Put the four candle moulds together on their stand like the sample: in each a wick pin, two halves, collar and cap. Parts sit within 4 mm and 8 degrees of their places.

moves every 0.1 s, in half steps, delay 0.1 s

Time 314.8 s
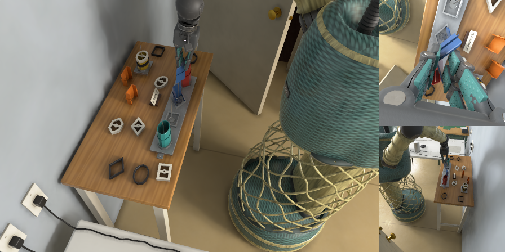C554 R500689458492600502403492521016e557568544

R500566497e463514480
R500586500e453518473
R500590500e451520470
R501580499e453520470
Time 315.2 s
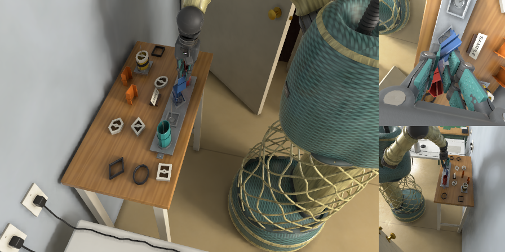C554 R500704457493600502403493521016e550571539

R501558499e465516479
R501536499
R501516501
hold
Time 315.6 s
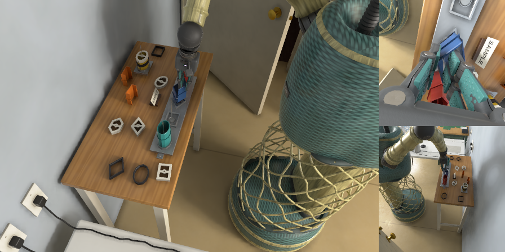C554 R500716457493600502403492521016e542574534

hold
hold
R496508499500498500500
R493516501500494500500
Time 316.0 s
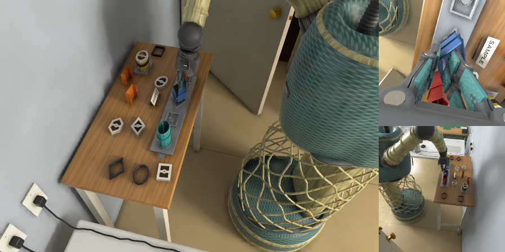C554 R500716457492600502403492521016e542575534

R494520503
R496518501500498503500
R499514501
R500510500
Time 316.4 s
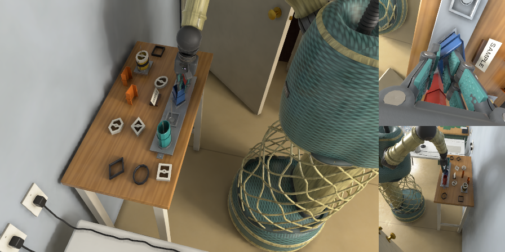C554 R499720458492600502402491518016e539576533

R500508500
R500508500
R501508499
R501508499
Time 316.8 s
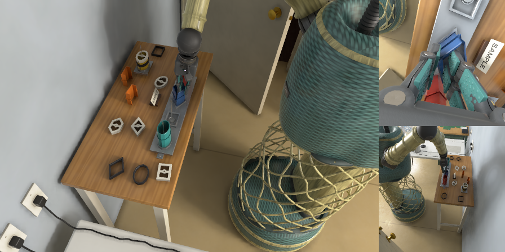C554 R499722458491600502402491518016e538577532

hold
hold
R500502500500500497510
R500502500501500499505
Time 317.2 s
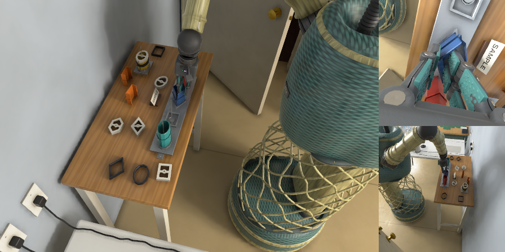C554 R499723458491600502402491518016e538577531

R500500500500500500500
hold
hold
hold
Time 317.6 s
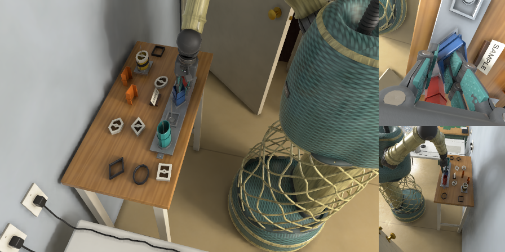C554 R499723458492600502402492518021e537577531

hold
R500486497e506498508
R501468499e517492517
R500442500e535482527
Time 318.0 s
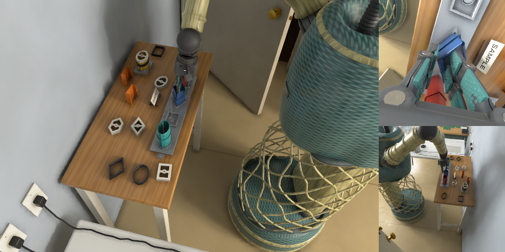C554 R499721458492600502402492518021e538577532

R500424500e548476531
R501428499e544480527
R497446500500502500500e531486520
R483472508501512499500e514494508
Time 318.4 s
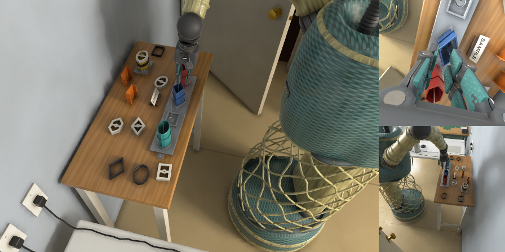C554 R499707458491600502402491518021e547573538

R467490516500526497500
R443500525500544497500
R421502537499562499540e483504486
R402508547497576497540e475512486
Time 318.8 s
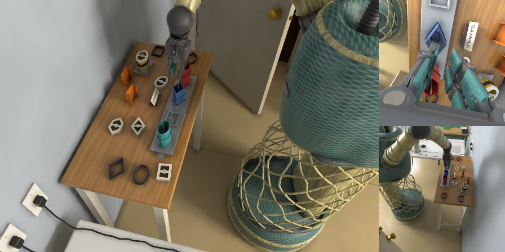C554 R490704462494600503409493542021e548572538

R394516552497586497540e467516479
R388526555497590497538e458520472
R388532552497590500500e452526469
R388536552497588500500e451532470
